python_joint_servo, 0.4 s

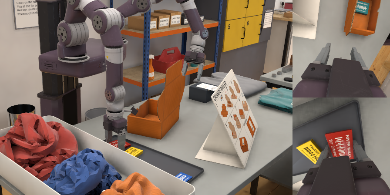R joints 19 22 84 72 1 2 94, 296 -270 16, 0 0 -100, -91 41 0, 69. L joints 23 55 -7 105 39 47 -145, 453 240 189, -1 -50 -86, -100 1 0, 66. Torso joints 814. Base. Camera 929 -1506 731, -35 87 -34, 92 39 3
right.servo_j([0.334, 0.379, 1.463, 1.260, 0.021, 0.039, 1.643])
right.gripper.move(0.069)
left.servo_j([0.394, 0.959, -0.118, 1.829, 0.685, 0.823, -2.533])
left.gripper.move(0.066)
torso.move(0.814)
base.move(0.000, 0.000, 0.000)

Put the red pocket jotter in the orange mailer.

right.servo_j([0.320, 0.127, 1.369, 1.529, -0.003, 0.112, 1.662])
right.gripper.move(0.060)
left.servo_j([0.395, 0.957, -0.111, 1.826, 0.687, 0.821, -2.536])
torso.move(0.815)
